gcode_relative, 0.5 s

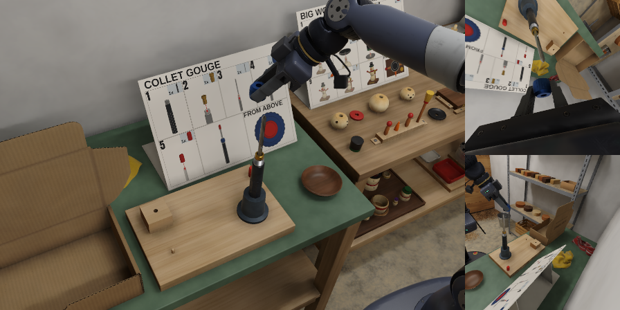R 537 223 401, 30 54 -79, -86 51 1, 33. Camera -105 562 959, 63 -29 -72, -37 -93 4

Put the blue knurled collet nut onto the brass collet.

G91 G1 X-21.9 Y-5.4 Z-15.7 A-0.5 B0.2 C-24.9 S0.0
